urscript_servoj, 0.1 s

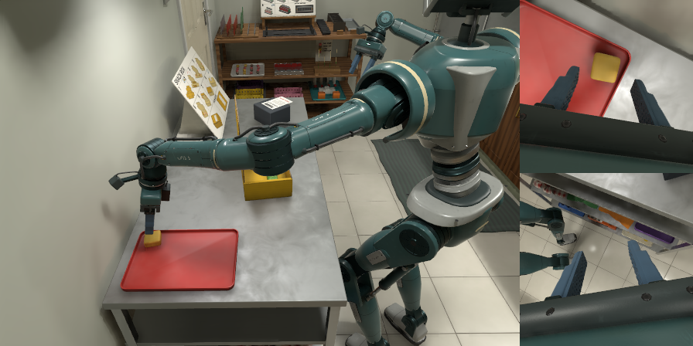R joints 67 47 -51 87 102 -91 -54, 505 -193 1019, -3 56 -83, 100 3 -2, 55. L joints 17 87 -30 59 85 -66 39, 337 749 885, 10 22 -97, 92 -40 0, 68. Torso joints 398. Base. Camera -419 884 1533, 68 -44 -58, -56 -83 -4
servoj([1.1609, 0.8187, -0.8941, 1.5268, 1.7769, -1.5910, -0.9399]) # right
rq_move(128) # right
servoj([0.2964, 1.5154, -0.5244, 1.0275, 1.4895, -1.1556, 0.6765]) # left
rq_move(97) # left
set_torso([0.398])
set_base([0.000, 0.000, 0.0000])

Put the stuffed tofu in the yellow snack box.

servoj([1.1623, 0.8164, -0.8950, 1.5255, 1.7759, -1.5917, -0.9387]) # right
servoj([0.3107, 1.4649, -0.5230, 0.9831, 1.4525, -1.1436, 0.6578]) # left
set_base([0.000, 0.000, -0.0001])
